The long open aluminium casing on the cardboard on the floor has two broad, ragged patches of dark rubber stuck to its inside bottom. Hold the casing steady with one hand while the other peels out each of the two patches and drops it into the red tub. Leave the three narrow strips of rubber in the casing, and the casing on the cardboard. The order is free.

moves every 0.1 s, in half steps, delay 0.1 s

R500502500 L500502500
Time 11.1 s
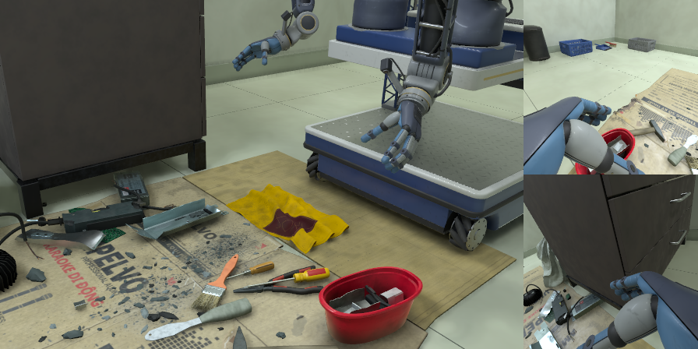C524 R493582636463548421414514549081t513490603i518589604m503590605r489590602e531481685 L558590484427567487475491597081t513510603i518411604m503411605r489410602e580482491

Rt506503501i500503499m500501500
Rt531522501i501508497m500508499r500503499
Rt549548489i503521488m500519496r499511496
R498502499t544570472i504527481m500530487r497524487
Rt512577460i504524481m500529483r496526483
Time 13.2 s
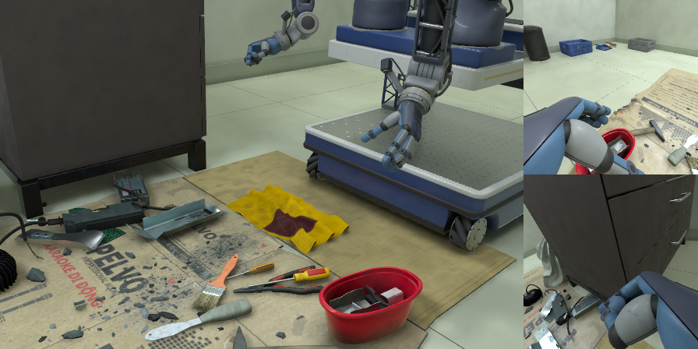C524 R493582636463548421414514549000t519538569i514542605m505537563r492534556e531482685 L558589484427567487475492597079t513510603i516411604m503427604r489422603e580482491

Lm502517472r502523461
hold
Lm500502494
Lt500499500i500501500m500500496r500499495
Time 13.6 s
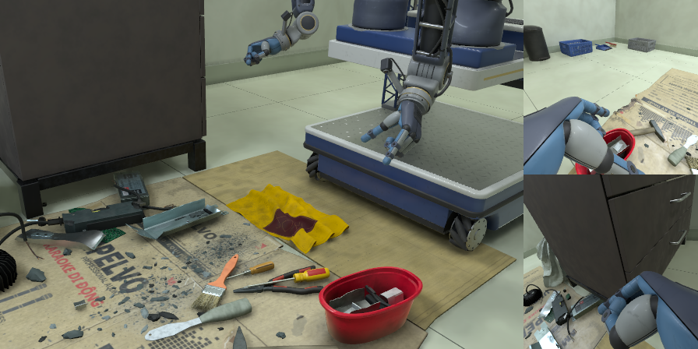C524 R493582636463548421414514549000t518537568i514541605m505537563r492534555e531482685 L558589484427567487475492597061t513511603i513411604m505463567r491467560e580482491

R490508481507492498500 L480510512498508496500t500489501i500511501
R473518452517482498500 L451520532495522491500t500488501i500513501
R462526433523474498500 L433526546492530488500t500485501i500515501m500500499
R460528429524472496500 L429526548490530487500t500487500i500513500
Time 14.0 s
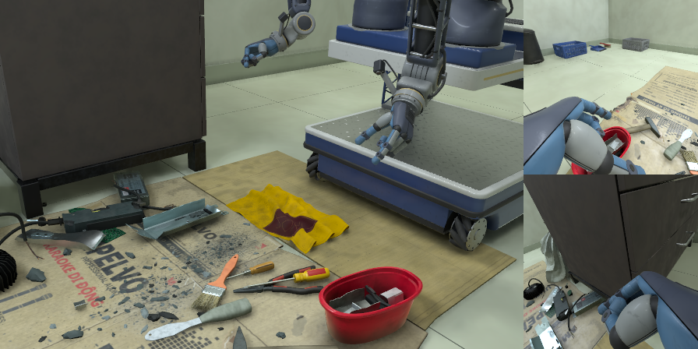C524 R490584631469553421411512544000t518537568i514541605m505537563r492534555e525482681 L553591488429570492483494598048t513502604i513421605m505463563r491466556e576484493

R460526429525472495500 L429528548490530487500t500487500i500513500
R460526429525474495500 L429528548490532487500t500487500i500512500
R460528429524474496500 L430528551490532487500t500498500i500501500
R460528429525472498500 L430528551490530487500t501489498i501510498m500500499r500500499
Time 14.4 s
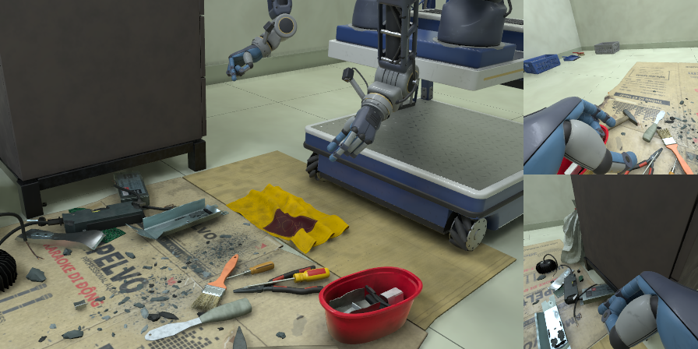C524 R482590616487568428404508525000t518537568i514541605m505537563r492534555e511481665 L537597499435576502506503600025t513487605i513436605m505463562r491466555e563488502

R462528427525472498500 L431530549490530487500t500498500i500503500m500501500r501500500
R460530429524474496500 L431530549490532487500t499497500m500500501
R462530430524474496500 L431530549490532487500t500495500i500504500m500500501
R462530430525472498500 L433530551490530487500t501479494i502520494m500500498r500500498
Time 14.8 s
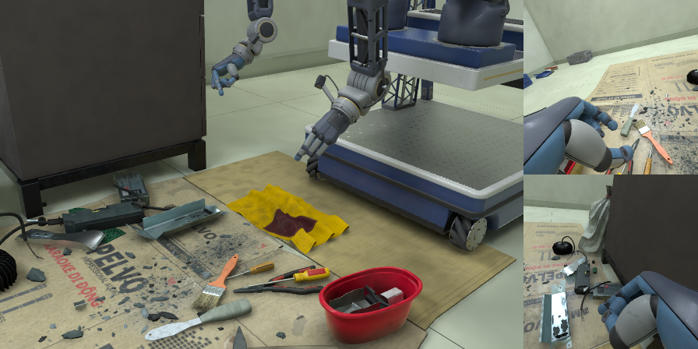C524 R474596600503580441400508506000t518537568i514541605m505537563r492534555e501480646 L522604511445583510531509595017t513482604i513441605m505464562r492466555e552491513

R463532428525472498500 L433530551490530487500t500493499i500507499m500500499r499500500
R463532428525474495500 L431530552492530488500t500504501i499494501
R462532430525474495500 L431532552492530488500m500500501
R462534430524474496500 L434534552490532487500r500500501
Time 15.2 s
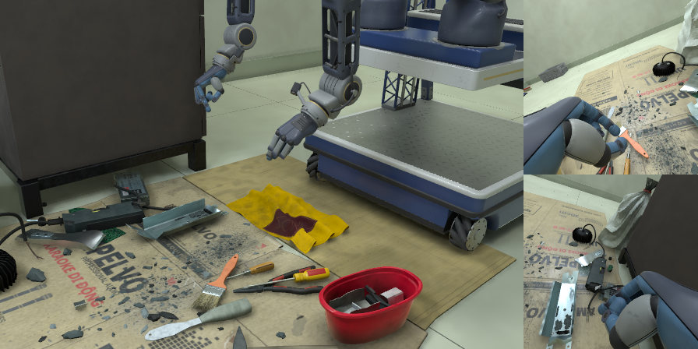C524 R466603585516590459402511486000t518537568i514541605m505537563r492534555e496482625 L507610523457589515553511584003t513472603i514450604m505464561r491466555e545494524

R463534428525472498500 L434534552490532487500
R463534428525472498500 L434534552490530487500
R465538430524474496500 L436534553490530487500
R465540430524474496500 L436536553490532487500
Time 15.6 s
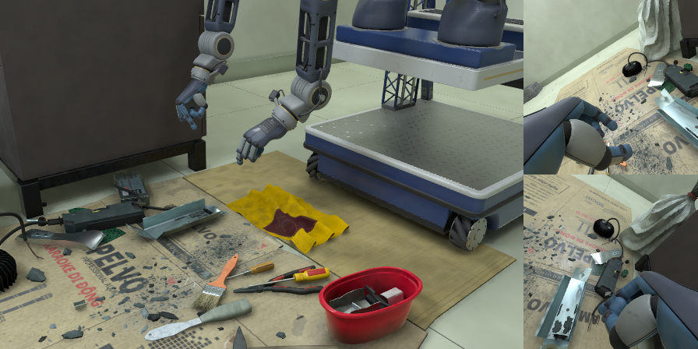C524 R458611570525595481407518469000t518537568i514541605m505537563r492534555e494488607 L493618534470594517572511568015t513480605i513441605m505464562r491466556e539498536

R465540430525472498500 L437538554490530487500
R465542432525472498500 L437538554490530487500
R466546434523472498500 L439540556490530487500
R468550435523472498500 L442544555490530487500
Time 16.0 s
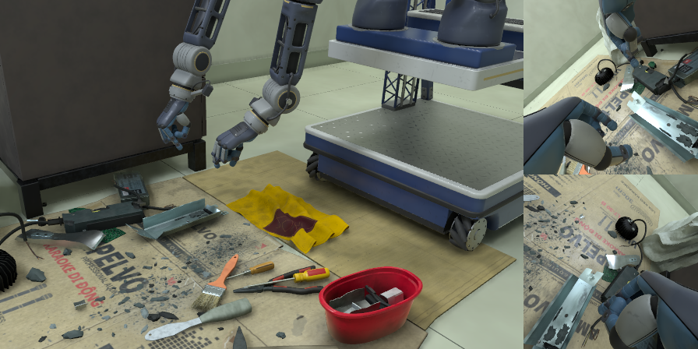C524 R450619555529595504416528454000t518537568i514541605m505537563r492534555e493501595 L479626547484597515587507548015t513480605i513441605m505464562r491466556e534506548

R472554446523476498500 L448542553492528488500
R480558458523478498500 L456538547493526489500
R488544474516484500500 L472526531495518493500
R495520491 L488512511
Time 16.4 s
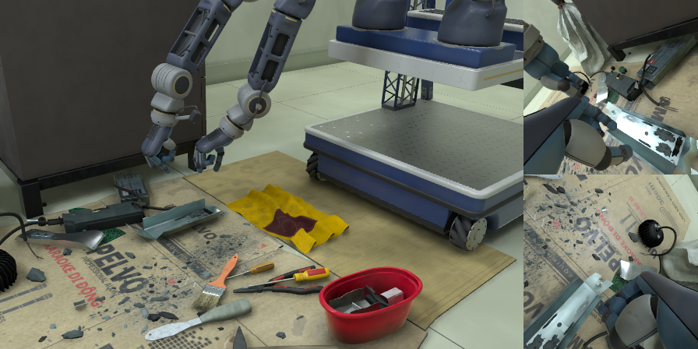C524 R445629545529593524425538445000t518537568i514541605m505537563r492534555e495523585 L469633557495599512595501530015t513480605i513441605m505464562r491466556e533517558

R496504499500498500500
hold
L500504500
hold
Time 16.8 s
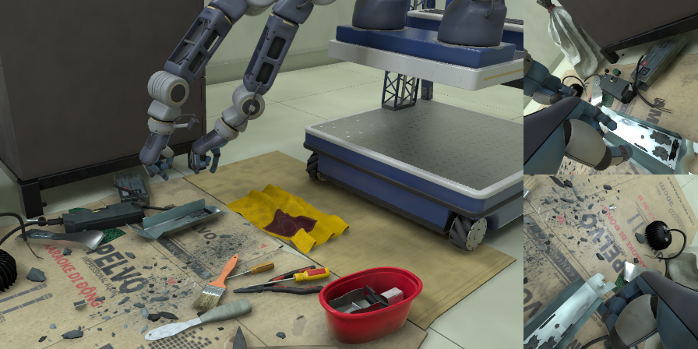C524 R444633543528591530429541443000t518537568i514541605m505537563r492534555e497528584 L466636560497599510597500525015t513480605i513441605m505464562r491466556e533519559

L500502500
hold
R500504500 L498504499
hold
hold
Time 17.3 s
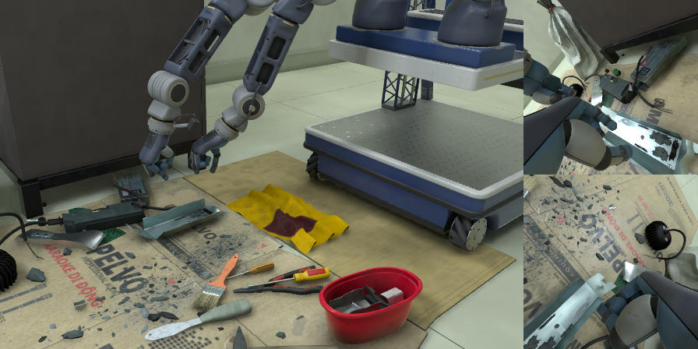C524 R444633543528591529429540443000t518537568i514541605m505537563r492534555e497528584 L466636560497599510597500525015t513480605i513441605m505464562r491466556e533519559

R498504499
R498508499 L500508500
R500522500e499518502 L500520500e500516503
R500538500e497534503 L500536500e500532503
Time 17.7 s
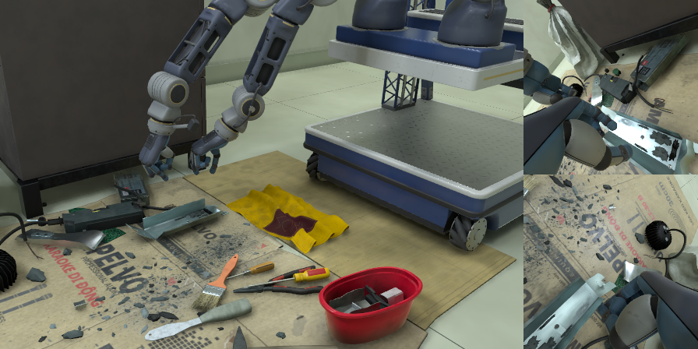C524 R444633543528591529429540443000t518537568i514541605m505537563r492534555e497529584 L466636560497599510597500525015t513480605i513441605m505464562r491466556e533520559

R500550500e499546502 L500548500e500544503
R498552499e501552498 L498554499e502550501
R500550500e501548498 L500550500e500548500
R500544500e500540500 L501542498e500538500
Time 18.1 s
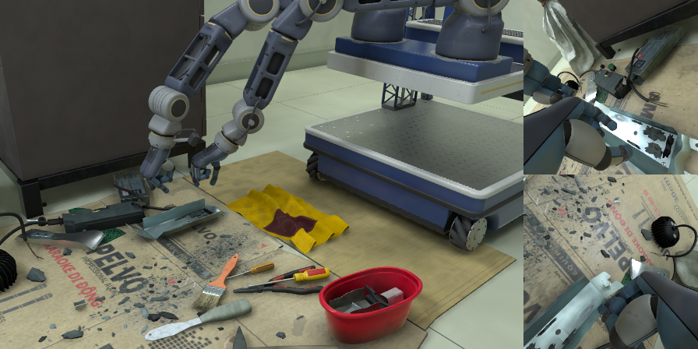C524 R444642543528591529429540443000t518537568i514541605m505537563r492534555e497539584 L466644560497599510597500525015t513480605i513441605m505464562r491466556e533530560

R498540499e499536502 L500540500e500536500
R500532500e496526502 L500532500e500528500
R500516500e497508503 L500516500
hold
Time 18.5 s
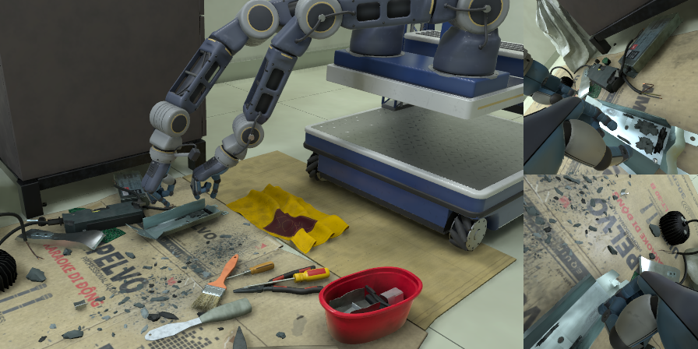C524 R444652543528591530429540443000t518537568i514541605m505537563r492534555e497547584 L466654560497599510597500525015t513480605i513441605m505464562r491466556e533538560

hold
hold
hold
hold
Le500500490
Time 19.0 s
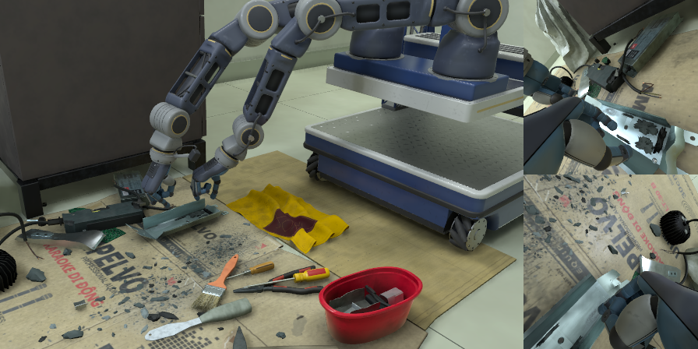C524 R444652543528591529429540443000t518537568i514541605m505537563r492534555e497547584 L466654560497599510597500525015t513480605i513441605m505464562r491466556e533538560

Le503498474
Le503502468
Le504504464
Le506504461
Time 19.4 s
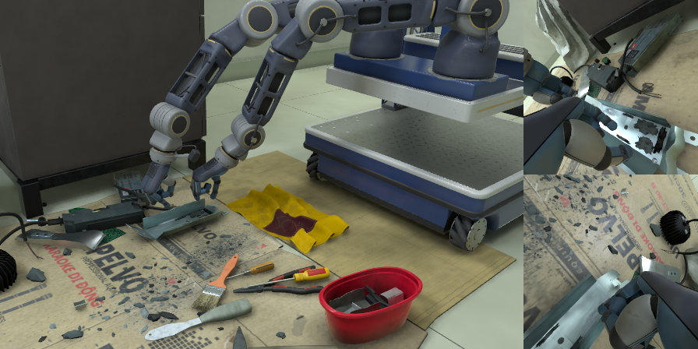C524 R444652543528591529429540443000t518537568i514541605m505537563r492534555e497547584 L466654560497599510597500525015t513480605i513441605m505464562r491466556e533538556

Le505506465
Le508508462
Le509514458
R500504500 L498504499e509518461
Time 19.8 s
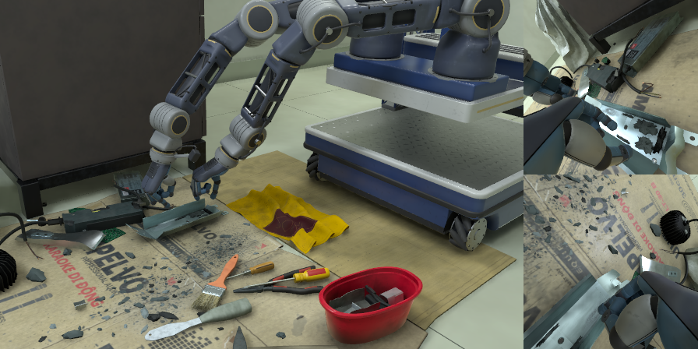C524 R444652543528591529429540443000t518537568i514541605m505537563r492534555e497547584 L466655560497599510597500525015t513480605i513441605m505464562r491466556e534540548

R499534504497504500500 L497528503497500497500e505532494
R499568507491508498500 L492552509494500495500
R502578507491510495500 L495560512494502495500
R499564504494508498500 L498548506
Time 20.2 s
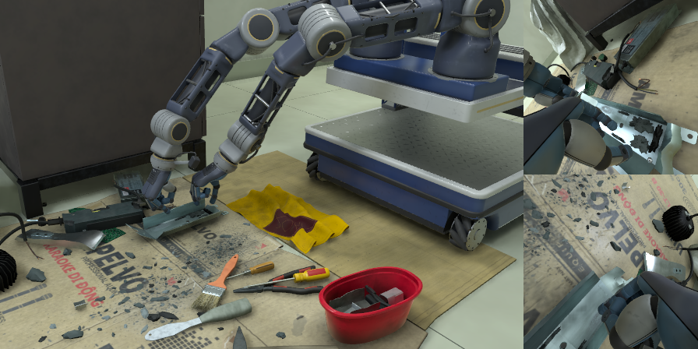C524 R444659543529592526427539444000t518537568i514541605m505537563r492534555e498555585 L466660560499600508597499525015t513480605i513441605m505464562r491466556e535547547

R499546502496506499500 L499538502498500499500
R499534502496504499500 L499530502
R498526499 L500522500
R503522500i500501500e540552486 L500518500
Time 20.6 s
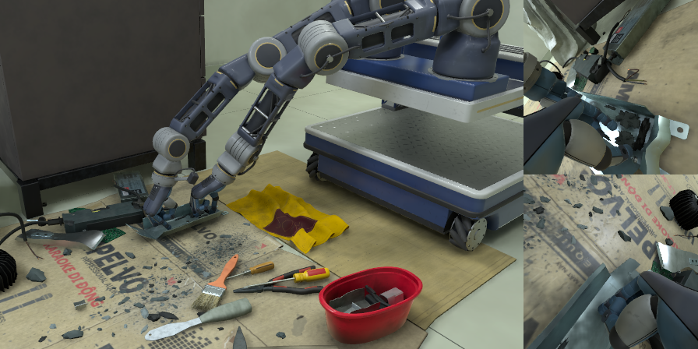C524 R444669544532592521425538446000t518537568i514541605m505537563r492534555e505571584 L465668561501600506597498525015t513480605i513441605m505464562r491466556e536556553

R507520504498502499500e525532492 L502518501
Ri499505502e513516497 L504522501t500499500
Li500496501
Ri498509504 Li499495502
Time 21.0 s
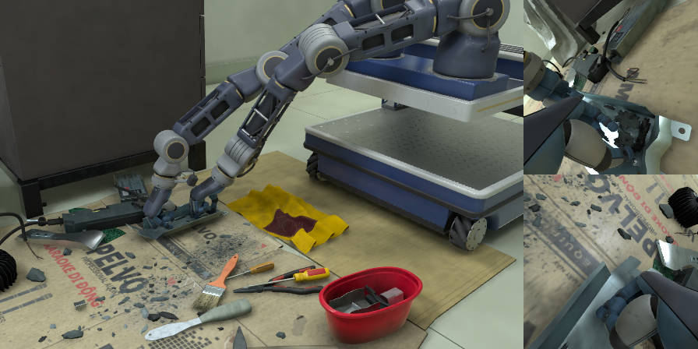C524 R444671544532593518424537446000t518537568i516533601m505537563r492534555e510578582 L464669561500600506597498525016t513483605i513444604m505464562r491466556e537557554

Lt500497500
Li499494502
Ri498512505 Lt500494500i499499501
R503516497500498503500i498514505e480478515 Lt500493500i500503501
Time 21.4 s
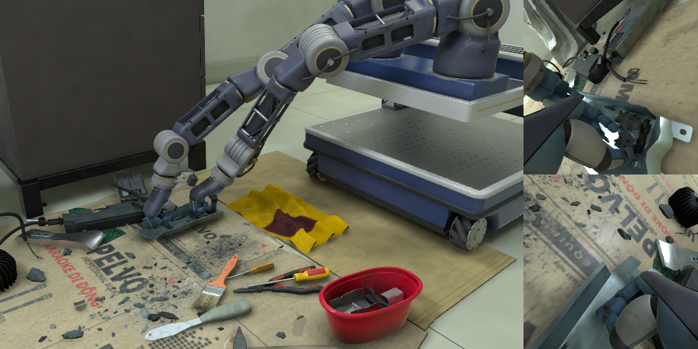C524 R444671544532593518424537446000t518536568i516532601m505537563r492534555e510579582 L464669561500600506597499525017t512483605i513445605m505464562r491466556e537557553

R503516500496498507500i497515505e455448530
R507516501494500508500i497518506e459448531 Lt500492499i500504500
R510518503494500508500i496520507e475466521 Lt501491499i501506500
R510518503496500505500i496522507e488484511 Lt500490499i501507500
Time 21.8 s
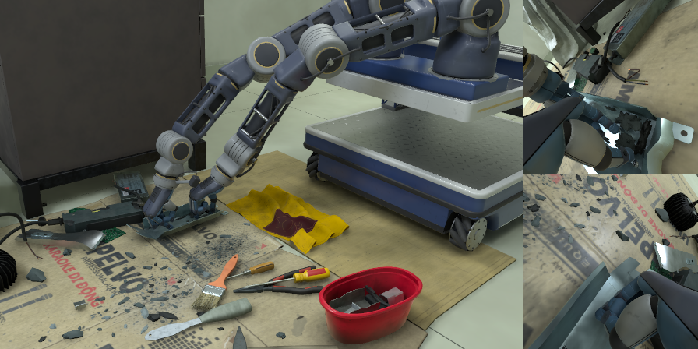C524 R443671544528595516423532445000t518536568i516530600m505537563r492534555e503570587 L464669561500600506597499525016t512483605i513447606m505464562r491466556e537557553

Ri496523507e497498503 L512524502500500497500
Ri496524507 Lt500495499i501509499
R509520502500498500500i496525507 Lt500491498i501508497
Ri495527507 Lt501481495i503517493m500500498r500500498
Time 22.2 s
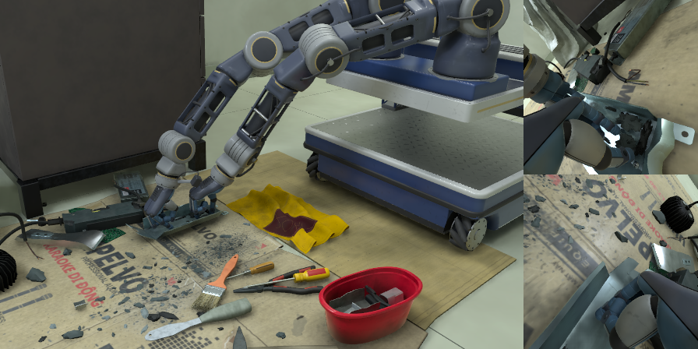C524 R443671544526596514422529444000t518536568i516530600m505537563r492534555e501567588 L464669561499600505597500525015t512484605i513449607m505464562r491466556e537557553

R507520504500500500500i495529507 Lt503471492i505525488m500500497
Ri495530507 L512524502t503468489i505527486r500500497
Ri495531507 Li505526487m500500497
Ri495532507 Lm500500497r500500498
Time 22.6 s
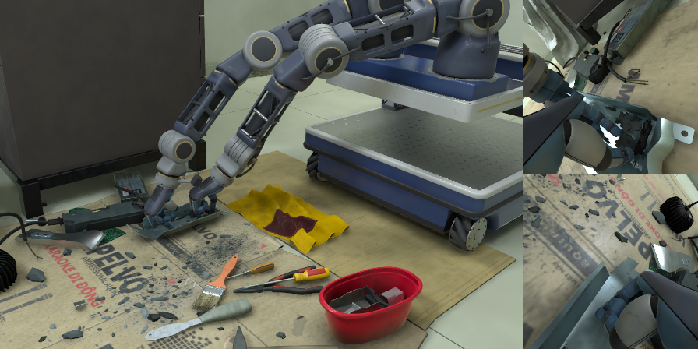C524 R443671544526596513422529444000t518536568i516531601m505537563r492534555e501567588 L464669561500600505597499525013t512483605i514452606m505464560r491466553e537557554

Ri494533507 Lr500500498
Ri494534507
Ri494535507 Lm500500497r500500498
hold
Ri494536507 Lr500499498
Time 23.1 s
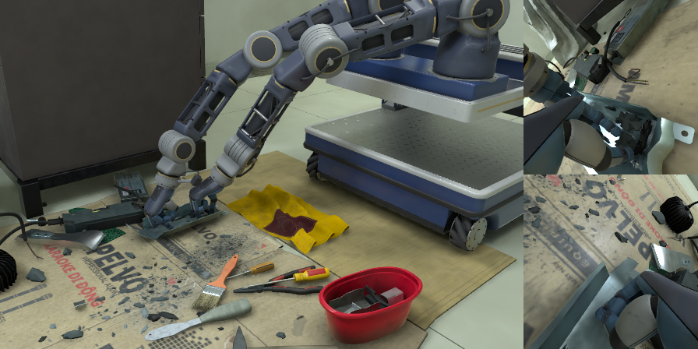C524 R443671544526596513422529444000t518536568i516531601m505537563r492534555e501567588 L464669561500600505597499525013t512483605i514452606m505463557r491466551e537557554

Ri494537507 Lm500500498r500499498
hold
Ri494538507
Lm500499499r500499499
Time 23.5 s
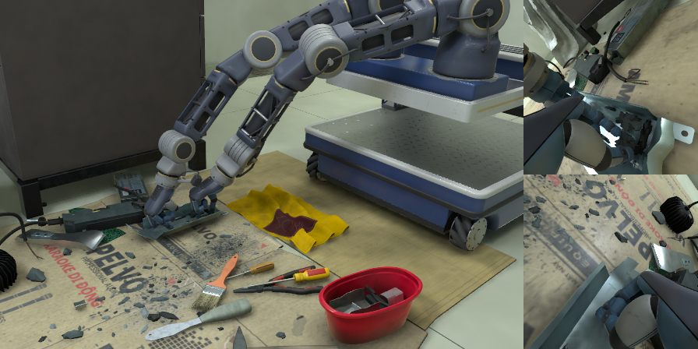C524 R443671544526596513422529444000t518536568i516531601m505537563r492534555e501567588 L464669561499600505597499525013t512483605i514452606m506463554r491465549e537557554

hold
Ri493539507
hold
hold
hold
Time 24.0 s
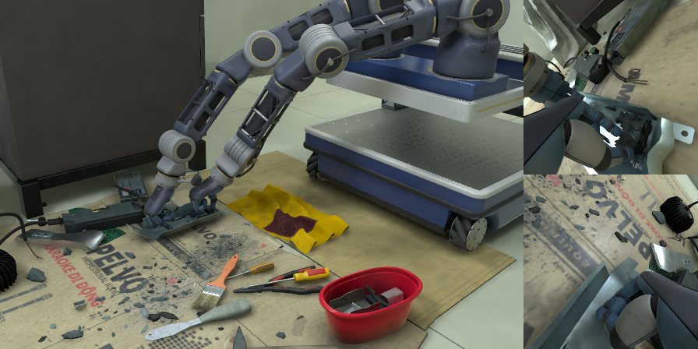C524 R443671544526596513422529444000t518537568i516532600m505537563r492534555e501567589 L464669561499600505597499525013t512483605i514452606m506462553r491464548e537557554

hold
hold
hold
hold
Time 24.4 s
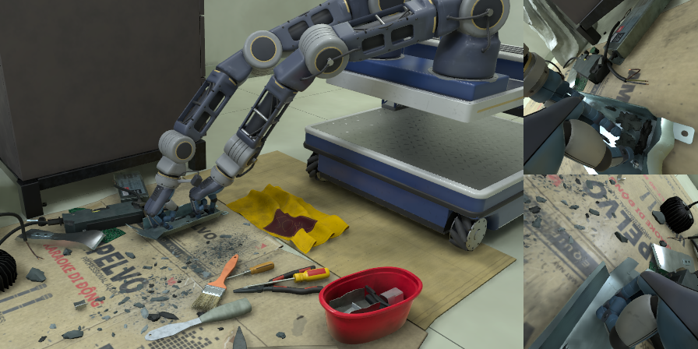C524 R443671544526596513422529444000t518537568i516532600m505537563r492534555e501567589 L464669561499600505597499525013t512483605i514452606m506462553r491464548e537557554

Ri494538507
Ri494537507
hold
Ri493538507
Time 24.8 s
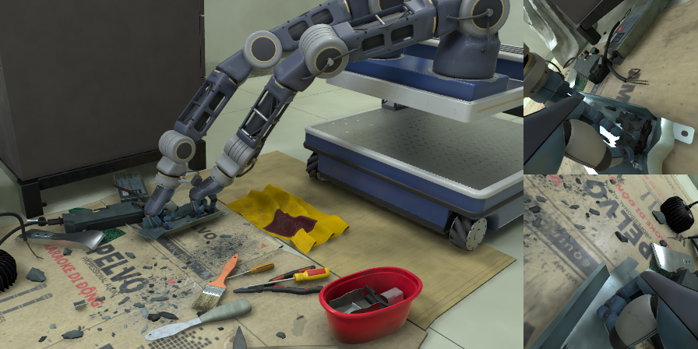C524 R444671544526596513422529444000t518537568i516533600m505537563r492534555e501567589 L464669561499600505597499525013t512483605i514452606m506462553r491464548e537557554

Ri494535508
Ri494536508
Ri494533508
Ri494531508
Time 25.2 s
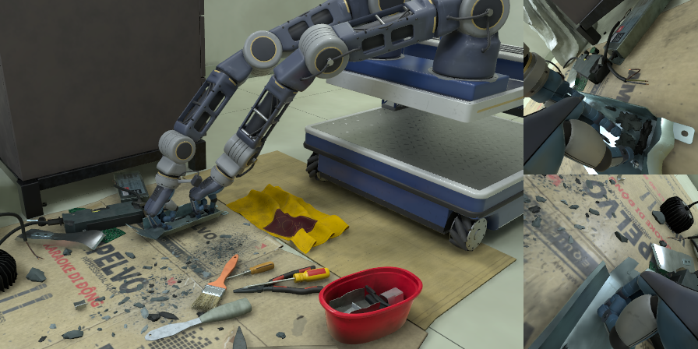C524 R443671544526596513422529444000t518537568i516535600m505537563r492534555e501567589 L464669561499600505597499525013t512483605i514452606m506462553r491464548e537557554

R507520501i494530508
Ri495529508
Ri494531508
Ri495529508
Ri495527508
Ri495529508
Ri495525508
Ri495524508
Ri496522508
hold
Ri495525508
Ri496521507
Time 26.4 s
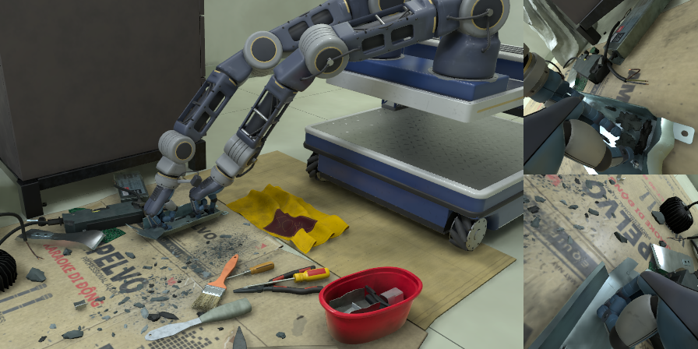C524 R443671544526596513422529444000t518537568i516534600m505537563r492534555e501567588 L464669561500600505597499525013t512483605i514452606m506462553r491464548e537557554

Ri496522507
Ri496519507
Ri496521507 Lt504460483i507533479
Ri496517507 L512522502500500500500t505457480i508535476
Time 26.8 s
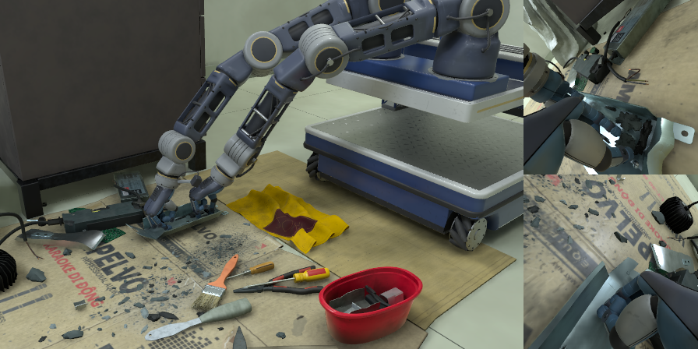C524 R443671544526596513422529444000t518537568i516533600m505537563r492534555e501567588 L464669561500600505597499525013t512483605i514452606m506462553r491464548e537557554

Ri496519507 L512520502499500502500r500499499
Ri497516507 L510518503i508536476
Ri496517507
Ri497514506 L509518502
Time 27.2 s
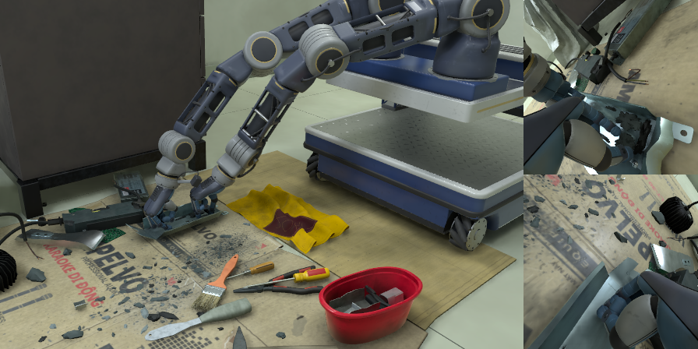C524 R443671544526596513422529444000t518537568i516533600m505537563r492534555e501567588 L464669561498600505597501525013t512482605i513452606m506462553r491463547e537557553

Ri497515506
hold
Ri497514506
hold
Ri497513506
Ri498511505
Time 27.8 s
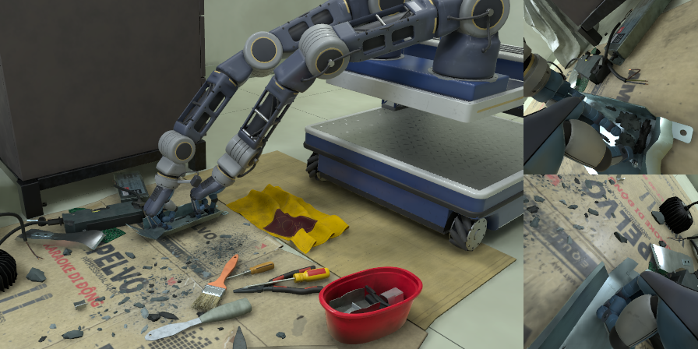C524 R443671544526596513422529444000t518537568i516532600m505537563r492534555e501567588 L464669561498600505597501525012t512482605i513452606m506462553r491463547e537557552

hold
Ri498511505
hold
R510520503i498510505 L509512502
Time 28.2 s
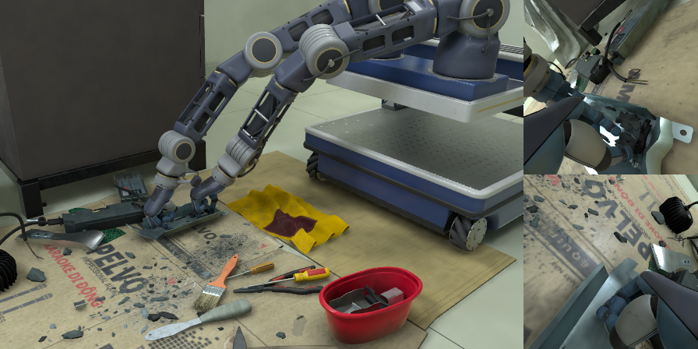C524 R443671544526596513422528444000t518537568i516532599m505537563r492534555e501567588 L464669561498600505597501525012t512482605i513452606m506462553r491463547e537557552

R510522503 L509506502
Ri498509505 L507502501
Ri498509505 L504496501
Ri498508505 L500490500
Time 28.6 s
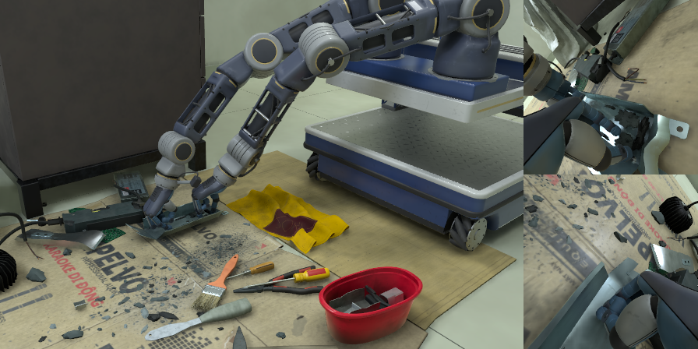C524 R443671544525596513422528444000t518537568i516531599m505537563r492533555e501568588 L465669561499600505597500525012t512481605i513451606m506462553r491463547e537556552

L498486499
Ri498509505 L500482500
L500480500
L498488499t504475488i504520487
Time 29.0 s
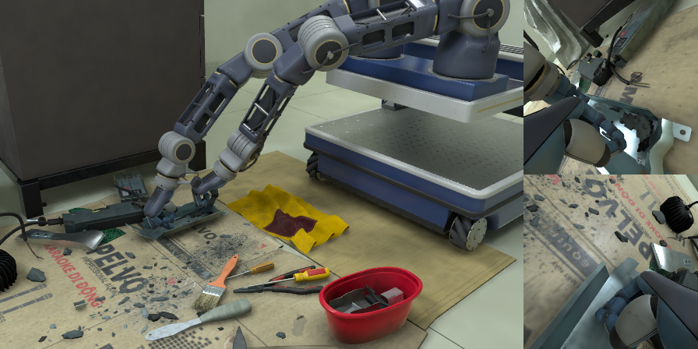C524 R443671544526596513422529444000t518537568i517528598m505537563r492533555e501568588 L465664561499600505597500525000t509467601i516467600m506462553r491463547e536552551

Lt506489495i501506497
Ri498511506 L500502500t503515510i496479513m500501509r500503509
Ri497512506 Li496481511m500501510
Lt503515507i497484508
